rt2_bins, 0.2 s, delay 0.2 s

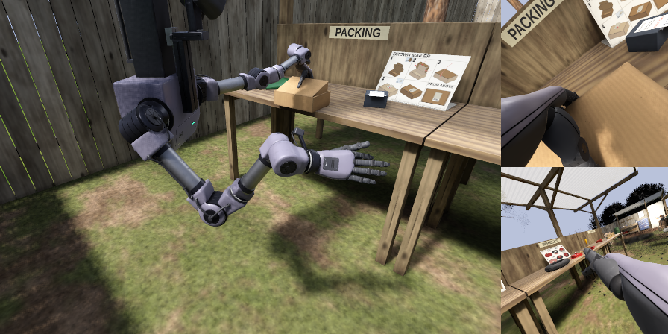R 656 -177 954, 46 76 -47, 89 -38 25, 5, tips 56 104 74, 26 102 126, 5 147 108, -20 142 100, -44 121 87. L 517 794 959, -2 -3 -100, -53 -85 3, 96, tips 15 26 117, 26 -107 123, 5 -91 125, -15 -95 122, -41 -106 100. Base. Camera 512 -930 1332, -17 86 -48, 98 18 -3

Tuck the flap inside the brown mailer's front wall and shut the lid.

0 128 128 128 128 128 128 241 128 128 128 128 128 128 128 128 128 128 128 128 128 128 128 128 128 128 128 128 128 0 128 131 126 128 124 127 128 112 128 127 118 126 127 124 125 128 128 128
